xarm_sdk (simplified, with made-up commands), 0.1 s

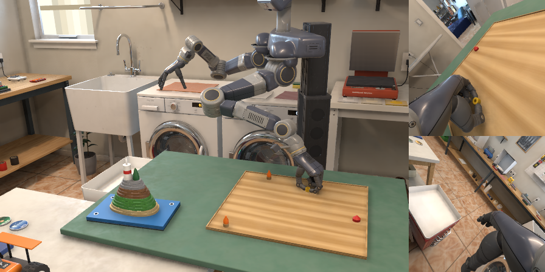R 540 -174 243, 0 0 -100, 100 0 0, 96, tips 15 -12 123, 21 106 124, 4 106 125, -13 107 122, -28 104 102. L 37 537 3, 0 0 -100, 70 -71 0, 5, tips 18 -31 107, 18 -59 108, 6 -43 74, -10 -40 66, -22 -39 60. Base. Camera 403 1785 657, -1 -94 -33, -100 2 -3
right.set_servo_cartesian([540.5, -174.3, 242.8, -179.8, 0.0, 90.0])
right.set_gripper_position(850)
right.move_thumb(15.0, -12.1, 123.1)
right.move_index(21.1, 105.7, 124.2)
right.move_middle(4.0, 106.3, 125.3)
right.move_ring(-12.5, 106.7, 121.6)
right.move_little(-28.1, 104.4, 102.2)
left.set_servo_cartesian([37.0, 536.9, 2.6, -179.8, -0.1, 44.8])
left.set_gripper_position(45)
left.move_thumb(17.5, -31.0, 106.9)
left.move_index(18.4, -59.0, 108.4)
left.move_middle(6.4, -43.2, 74.4)
left.move_ring(-9.8, -40.0, 66.3)
left.move_little(-21.5, -39.1, 59.6)
base.move(0.0, 0.0, 0.0)

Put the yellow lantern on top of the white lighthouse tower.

right.move_thumb(14.9, -12.0, 123.1)
left.set_servo_cartesian([37.0, 536.9, 2.5, -179.9, -0.1, 44.8])
left.set_gripper_position(16)
left.move_thumb(17.5, -32.0, 105.9)
left.move_index(18.4, -57.1, 107.4)
left.move_middle(6.4, -43.3, 74.1)
left.move_ring(-9.8, -40.0, 65.9)
left.move_little(-20.9, -39.1, 59.7)
